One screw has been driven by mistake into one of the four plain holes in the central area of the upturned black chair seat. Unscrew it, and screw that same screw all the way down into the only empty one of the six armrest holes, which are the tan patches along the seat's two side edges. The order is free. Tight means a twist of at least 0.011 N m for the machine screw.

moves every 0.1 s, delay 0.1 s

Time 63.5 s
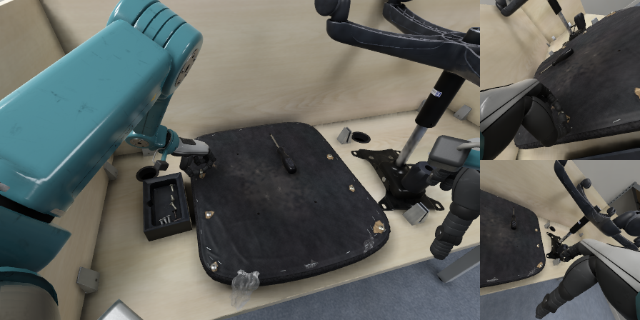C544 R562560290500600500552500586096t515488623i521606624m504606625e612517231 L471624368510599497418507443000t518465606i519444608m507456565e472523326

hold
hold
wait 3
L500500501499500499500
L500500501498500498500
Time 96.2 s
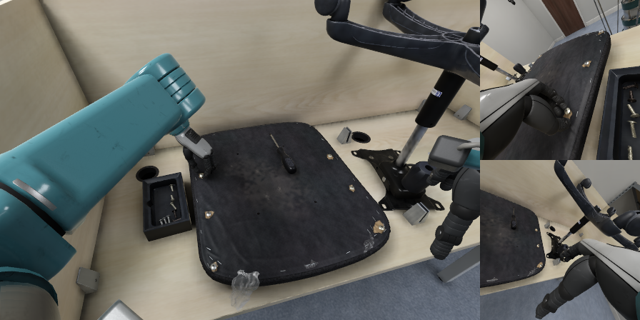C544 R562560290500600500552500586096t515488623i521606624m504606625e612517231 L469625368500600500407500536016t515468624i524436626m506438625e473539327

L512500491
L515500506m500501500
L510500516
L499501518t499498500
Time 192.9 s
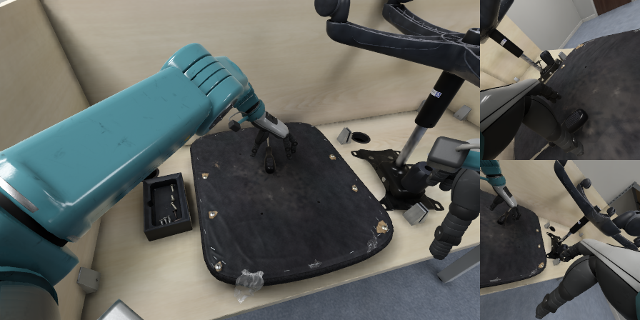C544 R562560290500600500552500586096t515488623i521606624m504606625e612517231 L523616378500600500400500506085t515505624i521405627m504404625e485538322

L500516500t500488500i500508499m500512500
L500512500t500488500i500511500m500511500
L500510500t500495500m500505500
L500508500t500496500m500503500
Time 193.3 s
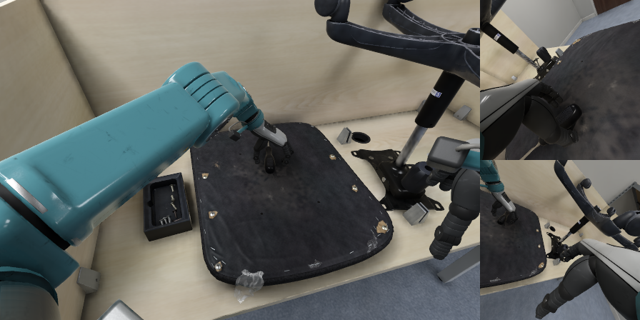C544 R562560290500600500552500586096t515488623i521606624m504606625e612517231 L523622378500600500400500506058t515490624i521416626m504417625e484543322

Lt500499500i500501500
Lt500494500i500503500m500503500
L500500500t500497500i500504500m500504500
Lt500496500i500505500m500505500
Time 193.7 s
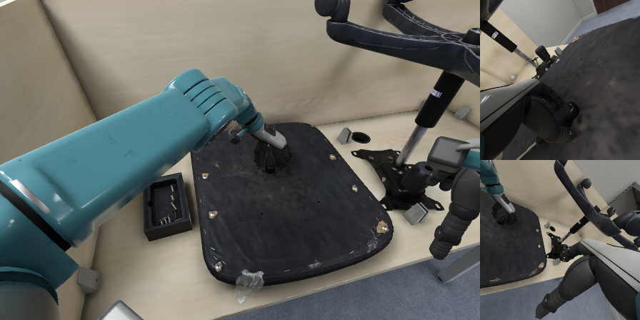C544 R562560290500600500552500586096t515488623i521606624m504606625e612517231 L523624378500600500400500506051t515486624i521420626m504420625e483544322

Lt500496500i500505500m500505500
Lt500496500i500506500m500505500
Lt500496500i500506500m500505500
Lt500496500i500506500m500505500
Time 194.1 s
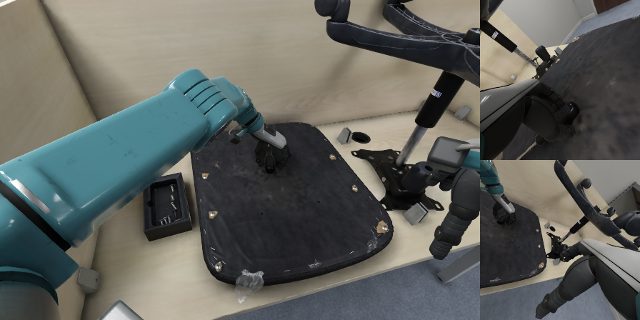C544 R562560290500600500552500586096t515488623i521606624m504606625e612517231 L523624378500600500400500506040t515482624i521427626m504426625e483544322

Lt500496500i500506500m500505500
Lt500496500i500506500m500505500
Lt500495500i500506500m500505500
Lt499500500i500501500m500505500
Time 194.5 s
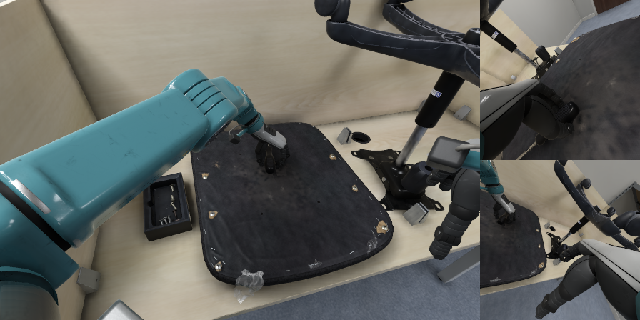C544 R562560290500600500552500586096t515488623i521606624m504606625e612517231 L523624378500600500400500506031t515479625i521433626m504432625e483544322

Lt500498500i500503499m500501500
Lt501493498i500506498m500501499
Lt501487498i499509498m500502499
Lt501484496i499510497m500504498
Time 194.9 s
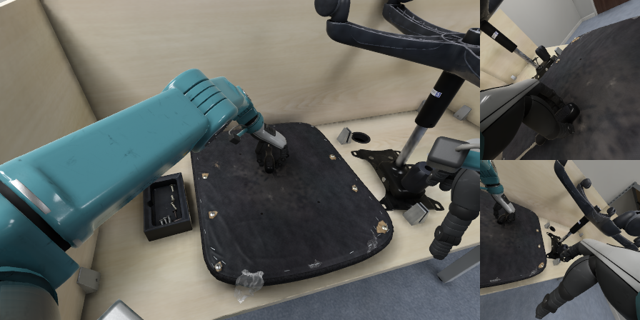C544 R562560290500600500552500586096t515488623i521606624m504606625e612517231 L523624378500600500400500506029t515479625i521435626m504434625e483544322

Lt501485497
hold
Li500510497
L500497500
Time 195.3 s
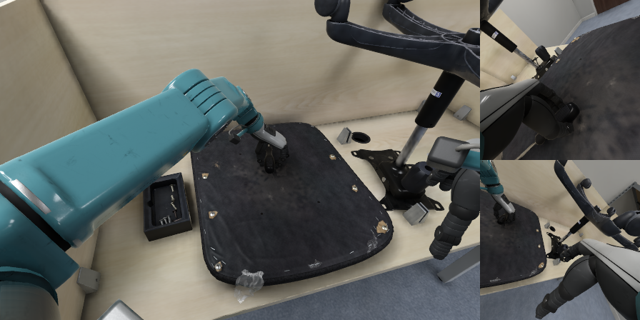C544 R562560290500600500552500586096t515488623i521606624m504606625e612517231 L523624378500600500400500506028t515478624i521435625m504434625e483544322

L500494500
L501491500
L501490500
L500493500
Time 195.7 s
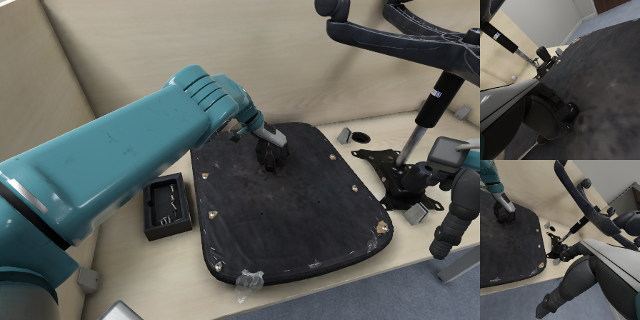C544 R562560290500600500552500586096t515488623i521606624m504606625e612517231 L523621378500600500400500506028t515478624i521435625m504434625e484541322

hold
hold
hold
L507499500500496500500
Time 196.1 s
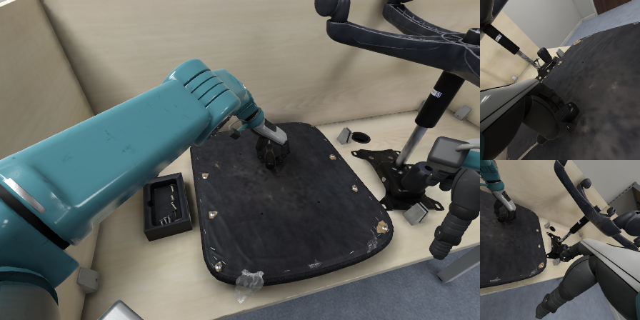C544 R562560290500600500552500586096t515488623i521606624m504606625e612517231 L523620378500600500400500506028t515478624i521435625m504434625e484541322

L515497499500491500500
L522498499501488500500
L525500499501487500500
L524503499500487500500
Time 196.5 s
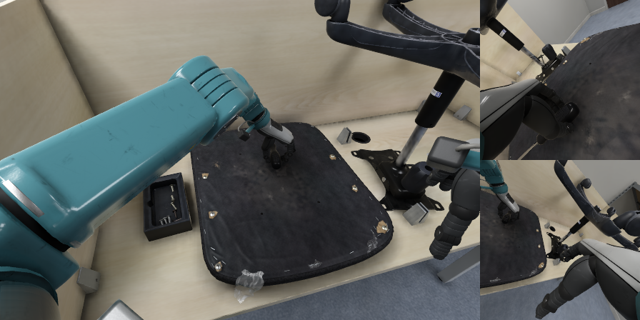C544 R562560290500600500552500586096t515488623i521606624m504606625e612517231 L530620378500600500400500492028t515478624i521435625m504434625e490539319

L520504499500489500500
L513506500500493500500
L508507500500496500500
L503508500
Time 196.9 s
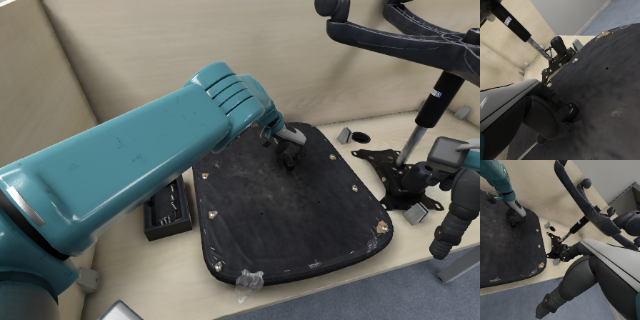C544 R562560290500600500552500586096t515488623i521606624m504606625e612517231 L537622377500600500402500479028t515478624i521435625m504434625e492541317

L501506500t502489498i499507498m500503499
Lt501496500i500502500m500501500
L500502500t500501500i500499500m500499500
Lt500501500i500499500m500498500
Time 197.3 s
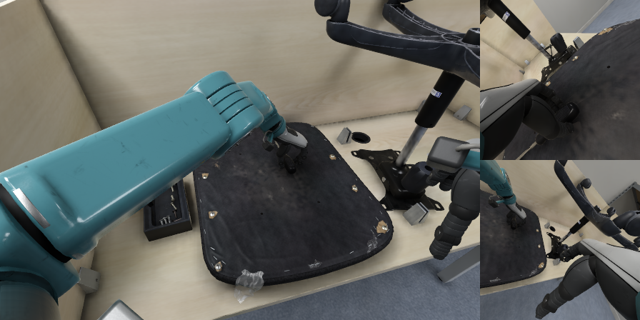C544 R562560290500600500552500586096t515488623i521606624m504606625e612517231 L538624377500600500403500478029t515479625i521435626m504434625e492543317

Lt500502500i500498500m500498500
L499500500t500502500i500498500m500497500
Lt500505500i500493500m500493500
Li500491500m500493500
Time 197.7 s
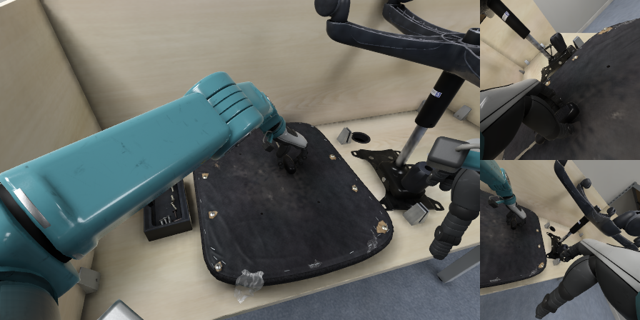C544 R562560290500600500552500586096t515488623i521606624m504606625e612517231 L538624377500600500402500478034t515481625i521432626m504431625e492542317

Lt500501500m500494500
hold
hold
hold
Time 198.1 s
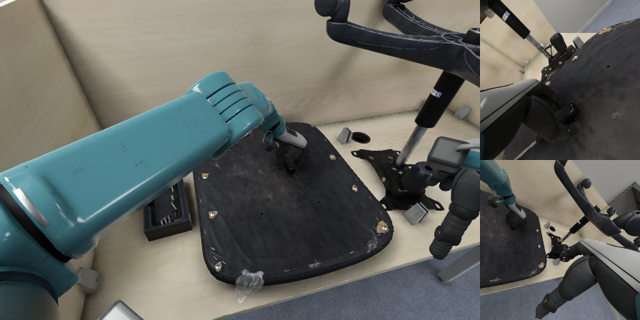C544 R562560290500600500552500586096t515488623i521606624m504606625e612517231 L538624377500600500402500478044t515483625i521424626m504424625e492542317

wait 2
L500495500t500504499i500496499m500496500
L500488500t500509499i500491499m500491500
L499478499t500508500i500492500
L496471498
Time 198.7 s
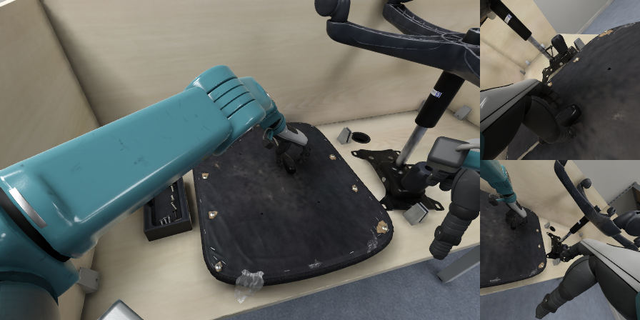C544 R562560290500600500552500586096t515488623i521606624m504606625e612517231 L537619377500600500403500478058t515490624i521416625m504416625e493538316

L489463493
L480459488t500501500
L472461484
L467468481
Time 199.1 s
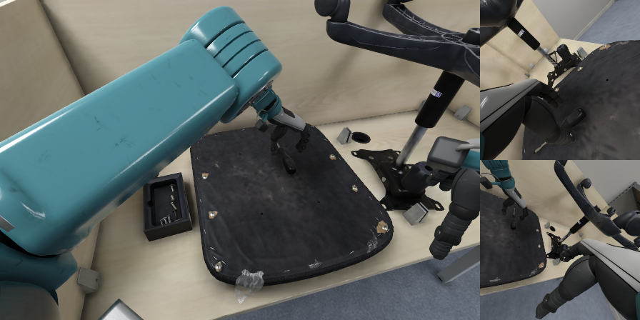C544 R562560290500600500552500586096t515488623i521606624m504606625e612517231 L530603373501600500403501478062t515492624i521415626m504415625e496519311

L467474481
L471477483
L478482487
L484488491
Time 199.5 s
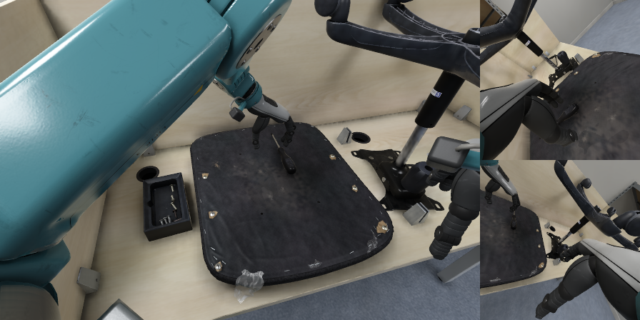C544 R562560290500600500552500586096t515488623i521606624m504606625e612517231 L518593366501600500403501478062t515492624i521415626m504415625e495506305

L491494496
L497498499
hold
hold
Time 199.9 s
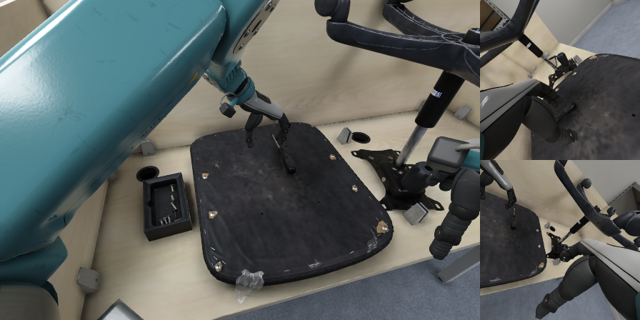C544 R562560290500600500552500586096t515488623i521606624m504606625e612517231 L515591365500600500402500478062t515492624i521415626m504415625e494504305

hold
hold
hold
hold
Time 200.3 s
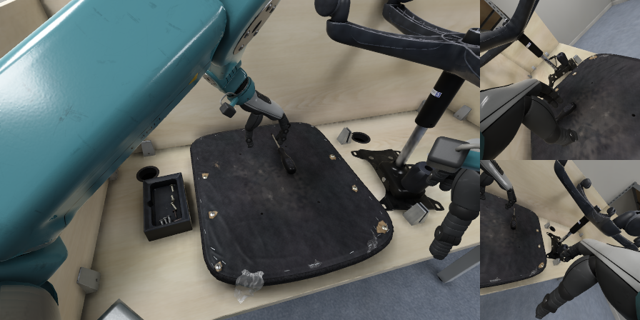C544 R562560290500600500552500586096t515488623i521606624m504606625e612517231 L515592365500600500402500478062t515492624i521415626m504415625e494504305

hold
hold
hold
hold
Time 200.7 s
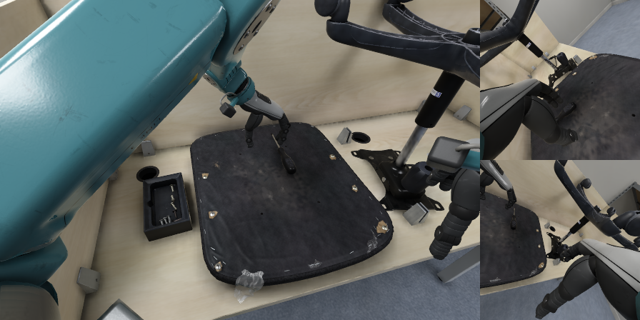C544 R562560290500600500552500586096t515488623i521606624m504606625e612517231 L515592365500600500402500478062t515492624i521415626m504415625e494504305

done
